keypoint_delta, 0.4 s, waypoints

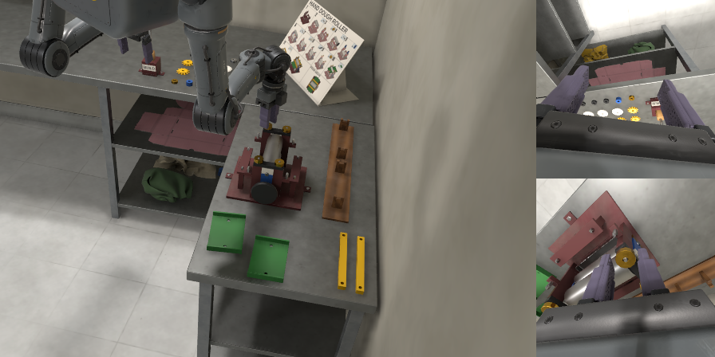R 94 911 1419, 0 100 0, 58 0 82, 34. L -348 832 1633, 9 99 14, -86 0 52, 94. Base. Camera 1084, 6 62 78, 99 -10 0

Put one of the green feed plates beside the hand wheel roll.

R499474498525499490476499509 L500500500 B500500500
